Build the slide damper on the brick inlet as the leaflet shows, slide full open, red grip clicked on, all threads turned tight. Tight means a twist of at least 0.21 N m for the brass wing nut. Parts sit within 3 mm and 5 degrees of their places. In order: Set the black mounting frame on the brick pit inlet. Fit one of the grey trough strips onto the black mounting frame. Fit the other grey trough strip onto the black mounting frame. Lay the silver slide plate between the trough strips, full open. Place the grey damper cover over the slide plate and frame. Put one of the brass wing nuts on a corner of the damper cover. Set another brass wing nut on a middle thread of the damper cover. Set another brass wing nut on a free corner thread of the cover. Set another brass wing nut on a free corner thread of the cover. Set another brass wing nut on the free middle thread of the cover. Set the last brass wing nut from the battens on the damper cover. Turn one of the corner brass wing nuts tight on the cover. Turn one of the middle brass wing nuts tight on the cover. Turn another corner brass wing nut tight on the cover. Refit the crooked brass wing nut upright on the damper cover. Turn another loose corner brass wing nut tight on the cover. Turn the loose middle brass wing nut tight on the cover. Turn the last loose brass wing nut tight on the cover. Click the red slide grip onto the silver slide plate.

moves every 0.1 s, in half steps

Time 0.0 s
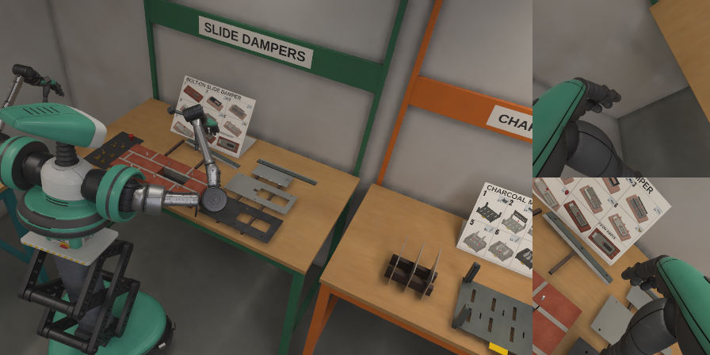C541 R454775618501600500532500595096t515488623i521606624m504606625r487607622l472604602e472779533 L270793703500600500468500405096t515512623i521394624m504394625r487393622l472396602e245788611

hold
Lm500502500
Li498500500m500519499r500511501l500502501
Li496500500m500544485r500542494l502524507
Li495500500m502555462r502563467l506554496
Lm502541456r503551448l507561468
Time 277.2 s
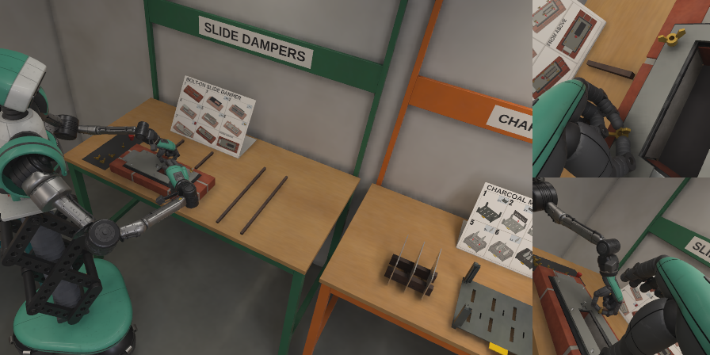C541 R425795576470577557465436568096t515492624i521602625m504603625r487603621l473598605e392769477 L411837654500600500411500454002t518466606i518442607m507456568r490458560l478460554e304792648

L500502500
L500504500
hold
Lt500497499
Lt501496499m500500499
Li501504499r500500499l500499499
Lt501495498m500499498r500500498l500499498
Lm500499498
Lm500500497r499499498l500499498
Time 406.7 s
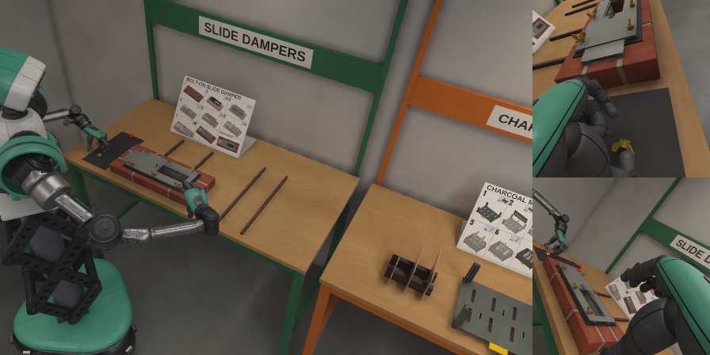C541 R447792542470577557465436568096t515492624i521602625m504603625r487603621l473598605e395762476 L323845673510593465402515512027t516482606i516424608m506456574r490460566l479461559e243786634

L497502501492462506500
L499502502492462506500
L497502501492464506500
L497502501494464506500
L497504501493462508500
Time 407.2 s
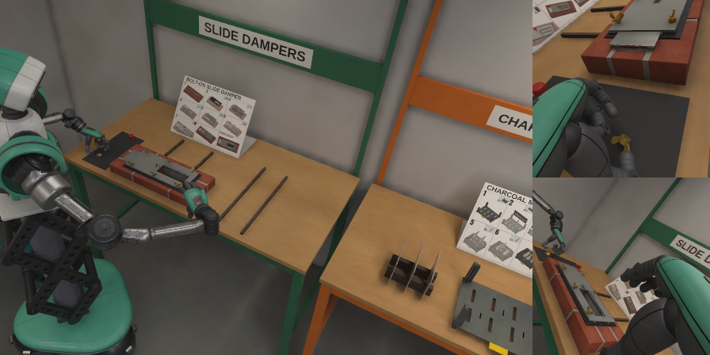C541 R447792542470577557465436568096t515492624i521602625m504603625r487603621l473598605e395762476 L323845673518591462403510477027t516482606i516424608m506456574r490460566l479461559e239787625

L499504502492462506500
L499502502492464506500
L497502501492464506500
L497502501494468506500
L499500502497478503500
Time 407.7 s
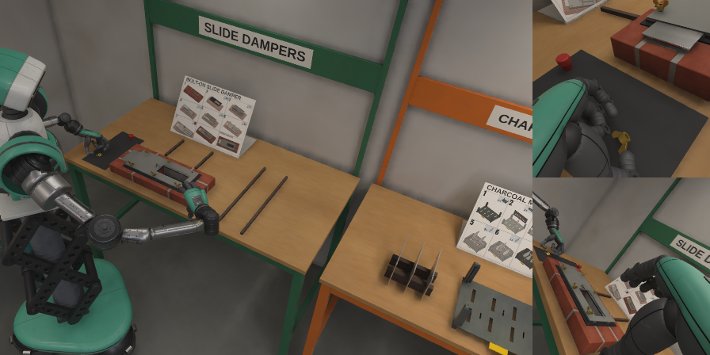C541 R447792542470577557465436568096t515492624i521602625m504603625r487603621l473598605e395762476 L323846673526589463416501446027t516482606i516424608m506456574r490460566l479461559e237787617

L500500500497488501500
hold
hold
hold
L499500502498498499500
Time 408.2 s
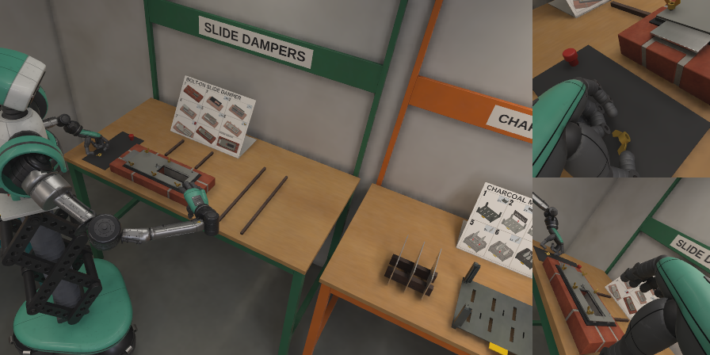C541 R447792542470577557465436568096t515492624i521602625m504603625r487603621l473598605e395762476 L323846673527589463419500441027t516482606i516424608m506456574r490460566l479461559e237788615

L497504501495496496500
L495508502493494495500
L495510502492492493500
L497510501492492493500
L499512502
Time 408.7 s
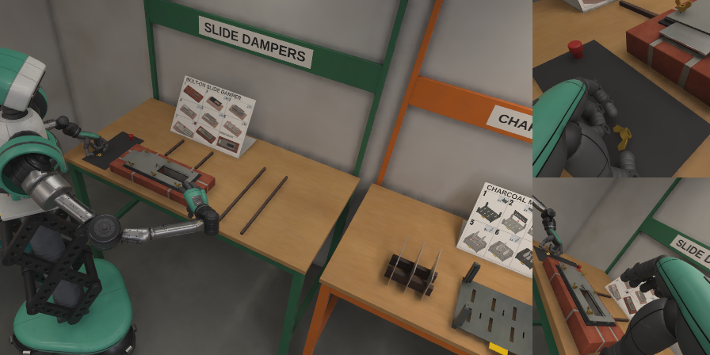C541 R447792542470577557465436568096t515492624i521602625m504603625r487603621l473598605e395762476 L322848674533585459423500437027t516482606i516424608m506456574r490460566l479461559e238789614

L500510500
L500510500
L500508500
L500506500
L500504500
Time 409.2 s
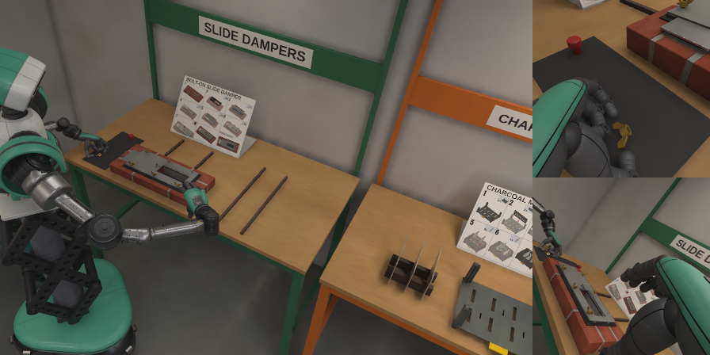C541 R447792542470577557465436568096t515492624i521602625m504603625r487603621l473598605e395762476 L322851674534585459423500436027t516482606i516424607m506456574r490460566l479461559e239790614

L500504500
L500500500
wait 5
L497500501
hold
L497502501i500499500
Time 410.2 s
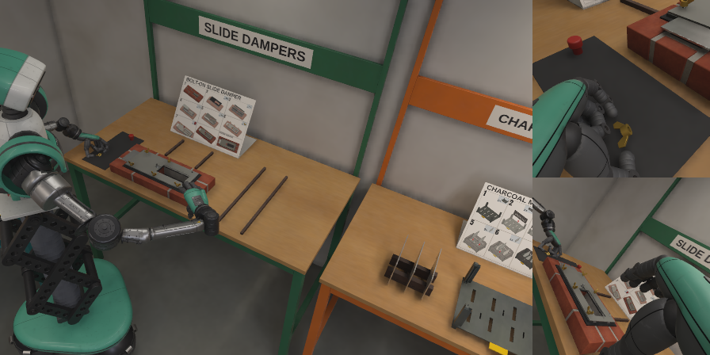C541 R447792542470577557465436568096t515492624i521602625m504603625r487603621l473598605e395762476 L322851674534585459423500436027t516482606i516424607m506456574r490460566l479461559e239790614

hold
Lt500496500i500504500
hold
Lt500496500i500505500
Lt500497500i500505500
Li500505500
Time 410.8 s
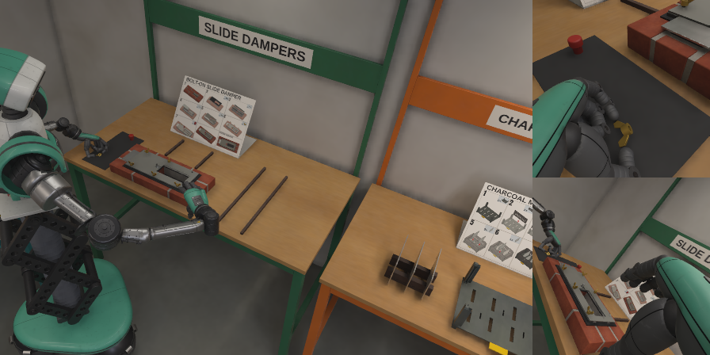C541 R447792542470577557465436568096t515492624i521602625m504603625r487603621l473598605e395762476 L322851674534585459423500436021t517479606i517429607m506456574r490460566l479461559e239790614

Li500505500
L502502501t500497500i500505500
Lt500496500i500505500
Lt499500500i500501500
L500502500t499498499i500502499m500500499r500500499
Lt500497499i501503498m500500497r500500497l500500498
hold
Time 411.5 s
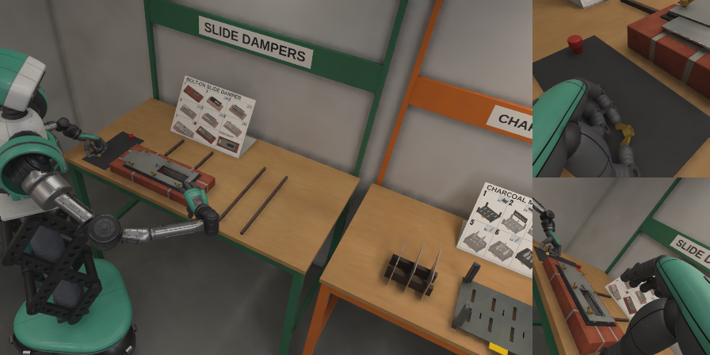C541 R447792542470577557465436568096t515492624i521602625m504603625r487603621l473598605e395762476 L322851674534585459423500436016t517476606i517434607m506456573r490460565l479461559e239790614

Lt500496499i501504499m500500497r500500497l501500497
Lm500500497r500500497
Lt499497499m500500497r500500497l501499498
hold
Lm500500497r500499498l500499498
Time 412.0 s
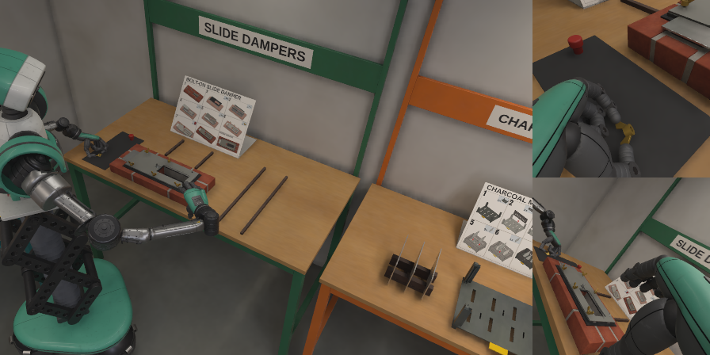C541 R447791542470577557465436568096t515492624i521602625m504603625r487603621l473598605e395762476 L322851674534585459423500436015t518475607i518433608m506456568r490460561l479460555e239790614

L500498500
L499496502501500503500
L499494502505500504500t500497498i501506498r499499498l500499499
L500492500510500508500t499499499i500505499
L501490498515500512500r499500500
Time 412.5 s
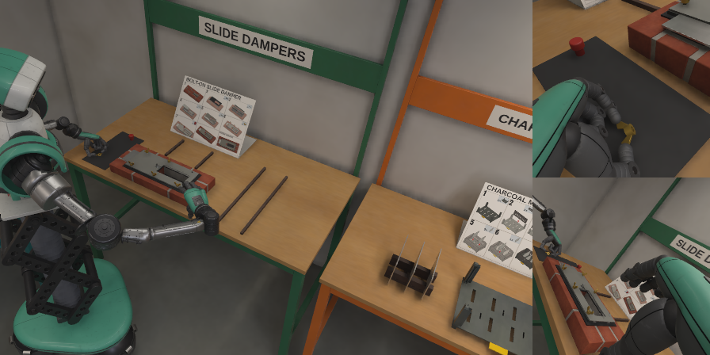C541 R447792542470577557465436568096t515492624i521602625m504603625r487603621l473598605e395762476 L322850675530588464423500436015t517475607i517434608m507456566r490458558l479459553e238789614

L501488498523504519500m500500501r500500501l500501501
L499488497528506522500t500498499i501504498
L501488498530508523500
L501492496530508523500
L501494496532508524500
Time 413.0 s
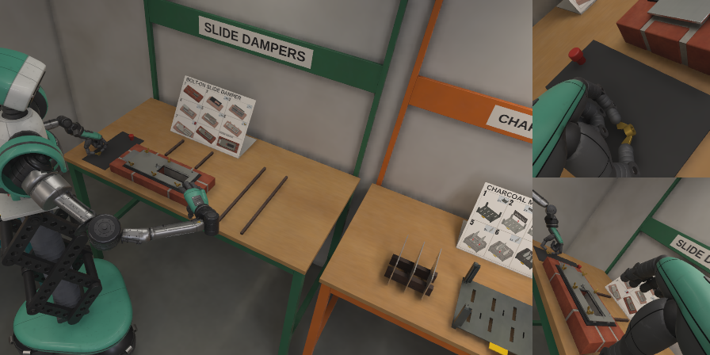C541 R447792542470577557465436568096t515492624i521602625m504603625r487603621l473598605e395762476 L321847675509599487419500441015t517475607i517434608m506456567r490458560l478460554e235786612

L499496496533508522500
L499496497531508521500
L499498496531508521500
L499500496533508522500
L499500496533508520500
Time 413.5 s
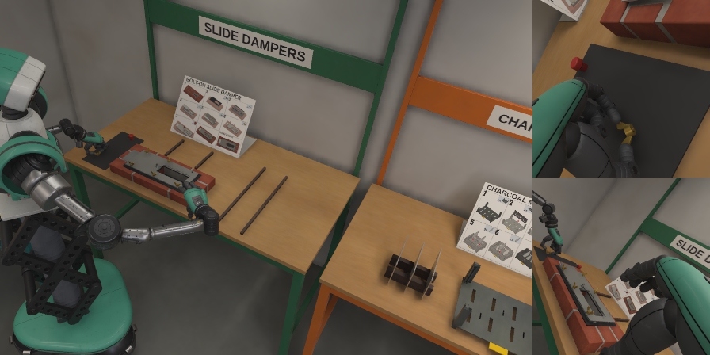C541 R447792542470577557465436568096t515492624i521602625m504603625r487603621l473598605e395762476 L320847675490598516415500447015t517475607i517434608m506456567r490458560l478460554e237788606

L501498498533508520500e508506475
L501498496533508520500e501500485
L499500496533508520500e496496492
L497500497536508519500e497498490
L499500497536508519500e498498493
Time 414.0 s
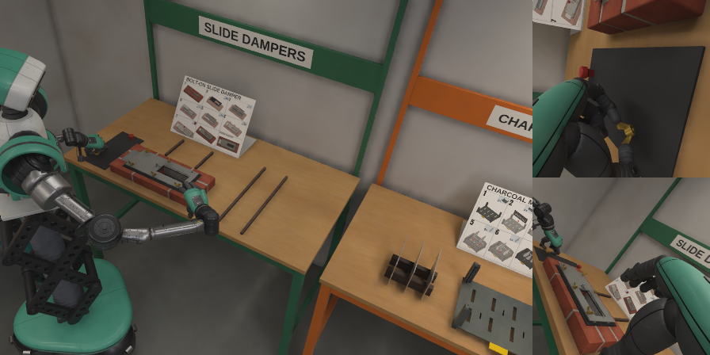C541 R447792542470577557465436568096t515492624i521602625m504603625r487603621l473598605e395762476 L319846675476585546412500453015t517475607i517434608m506456567r490458560l478460554e237788602

L499500496534508518500e500500494
L499500496534508518500e499498496
L497502497536508517500e501500496
L499500497536508517500
L499500497535508516500e501502503
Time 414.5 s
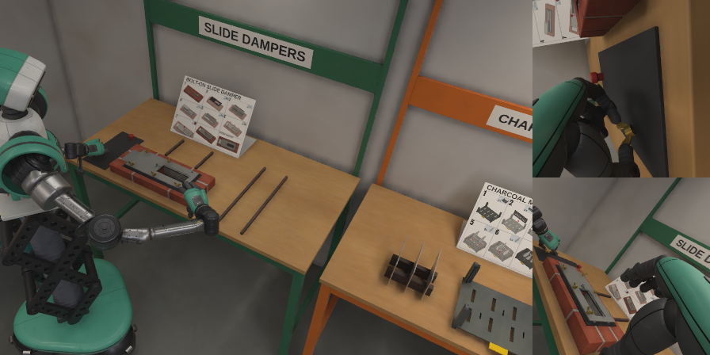C541 R447792542470577557465436568096t515492624i521602625m504603625r487603621l473598605e395762476 L319846675468562572409500459015t517475607i517434608m506456567r490458560l478460554e238788600

L501498498535508514500e500500513
L499500497531508513500
L501500498518504508500
hold
hold
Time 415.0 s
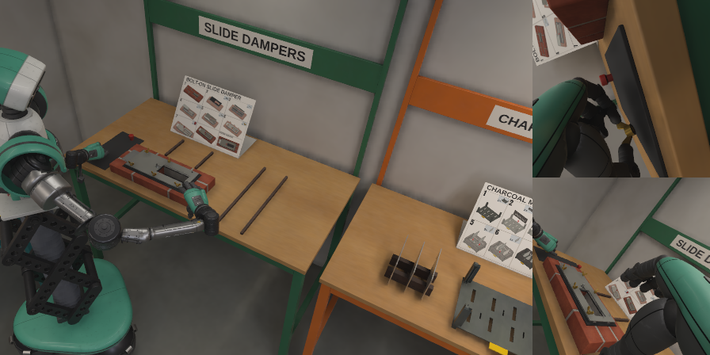C541 R447792542470577557465436568096t515492624i521602625m504603625r487603621l473598605e395762476 L319845675467545583407500463015t517475607i517434608m506456567r490458560l478460554e238789601

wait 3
L498502499
L498504499
L500504500
L500504500
L500504500
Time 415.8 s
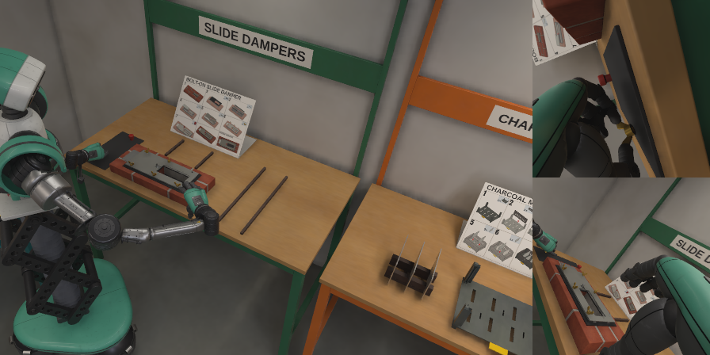C541 R447792542470577557465436568096t515492624i521602625m504603625r487603621l473598605e395762476 L319846675467545583407500463015t517475607i517434608m506456567r490458560l478460554e238789601

L500504500
L500504500
L500500500
hold
hold
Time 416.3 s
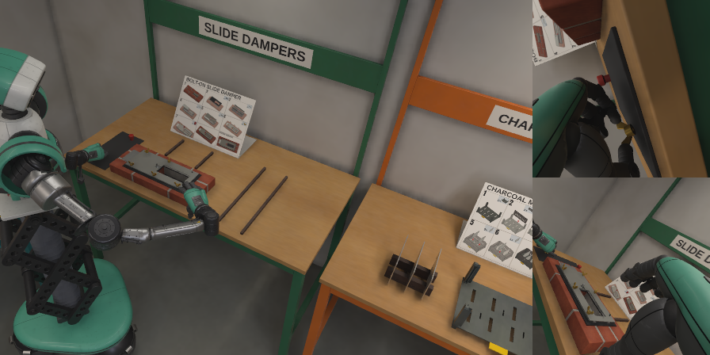C541 R447792542470577557465436568096t515492624i521602625m504603625r487603621l473598605e395762476 L319846675467545583407500463015t517475607i517434608m506456567r490458560l478460554e239789601

hold
hold
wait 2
L501500498t499496498i501508497m500500501r500500501l501500501
L501500496t500495498i501507497
L501500496t500498499i500502499r500500499l500500499
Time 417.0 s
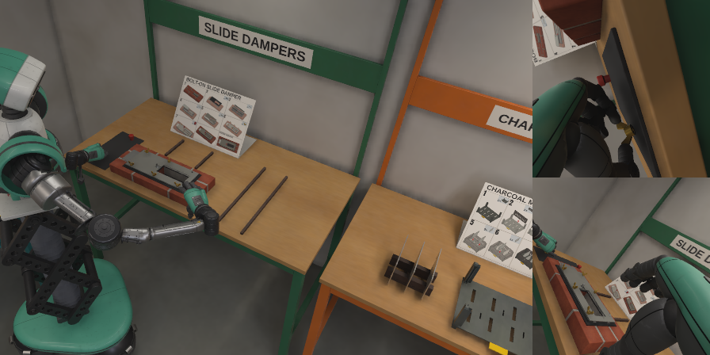C541 R447792542470577557465436568096t515492624i521602625m504603625r487603621l473598605e395762476 L319846675467545583407500463015t517475607i517434608m506456568r490458560l479460555e239789600

Lt500501500i500499500m500500499r500500499l500500499
Lt500502500i500498500m500500499
Lt500503500i500497500
Lt499506500i499493500m500500502r500500502l500500502
L500498500t499504499i499494499m500500505r500500503l501501503
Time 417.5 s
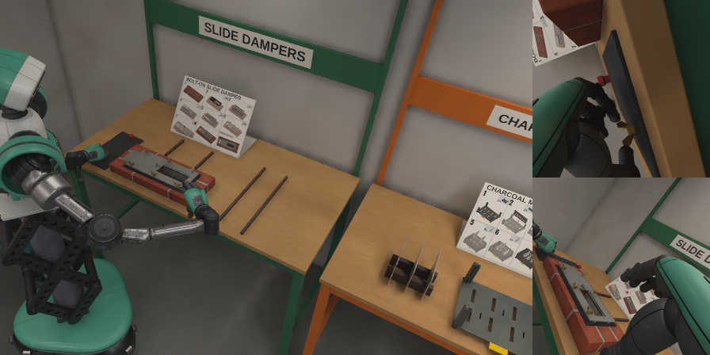C541 R447792542470577557465436568096t515492624i521602625m504603625r487603621l473598605e395762476 L319846675467545583407500463020t517478607i517430608m506456567r490459560l478460554e239789600

Lm500500506r500500503l501502503
L500496500l501501503
L500486500m500500503r500500502l500500502
L500472500500502500500t500498500i500503500r500501503l500500502
L497468501496506501500t501496500i501505500r500501503
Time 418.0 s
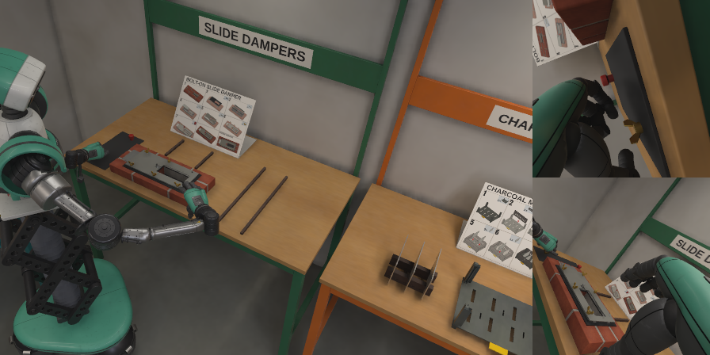C541 R447792542470577557465436568096t515492624i521602625m504603625r487603621l473598605e395762476 L319843674467545583407500463024t516480606i516426607m506456574r490459564l479461559e238788600

L498470499490512503500l500500501
L498482499485520507500i501505500
L498492499480526510500t500497500i500503500
L497498501475528510500
L498500499475530510500t500497500
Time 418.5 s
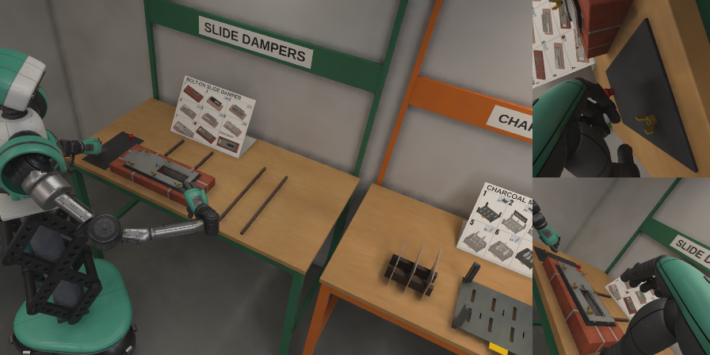C541 R447792542470577557465436568096t515492624i521602625m504603625r487603621l473598605e395762476 L319840674479556580402489482015t517475606i517433607m506456574r490460566l478461560e229780611

L498500499476530509500t500497499i501505498m500500499r500500499l500500499
L496498501476528509500t501500500i500500501m499500500r499500500l501500500
L497498501475528510500t501497499i501504499r500500499
L498500499475530510500t500501501i499498501m500500501r500500501
L498500499475530510500e507428583
